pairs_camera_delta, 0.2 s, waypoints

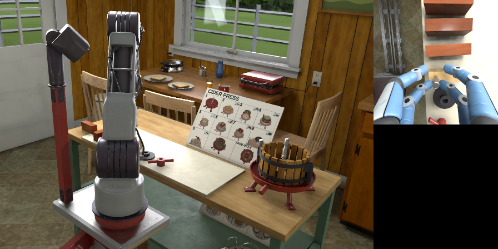R -280 40 1698, -18 87 46, 63 -26 73, 30, tips 18 -23 147, 18 23 147, -18 13 148, -18 -14 148. Base. Camera 759, 4 -93 -36

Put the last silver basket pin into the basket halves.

position x=+0 y=+1 z=+0 grip=+1 index index_x=+0 index_y=+0 index_z=+0 middle middle_x=+0 middle_y=-13 middle_z=-4 ring ring_x=+0 ring_y=+13 ring_z=-5 | base forward=+0 left=+0 turn_left=+0.0
